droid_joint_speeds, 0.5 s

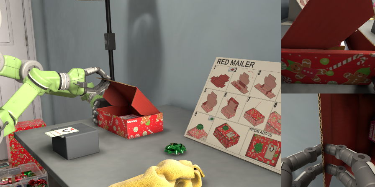R joints -43 -34 46 100 -43 -57 -112, 529 2 951, 99 5 -12, -12 0 -99, 0, tips 18 -12 144, 18 1 144, -18 1 143, -18 -11 145. L joints 15 29 28 16 113 -119 21, 599 91 797, 6 -97 -24, -100 -6 0, 126, tips 19 80 141, 18 -83 140, -18 -82 141, -18 81 142. Torso joints 608. Base. Camera -38 -1281 1169, 48 86 -19, 87 -49 -5

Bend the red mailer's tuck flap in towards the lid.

[-0.01, -0.01, -0.04, -0.05, 0.04, -0.02, 0.05, 1.00, 0.000, -0.053, 0.032, 0.000, 0.072, 0.062, 0.000, 0.069, 0.056, 0.000, -0.084, 0.061, 0.00, 0.00, 0.00, 0.00, 0.00, 0.00, 0.00, 0.00, 0.000, 0.000, 0.000, 0.000, 0.000, 0.000, 0.000, 0.000, 0.000, 0.000, 0.000, 0.000, 0.000, 0.000, 0.000, 0.000]
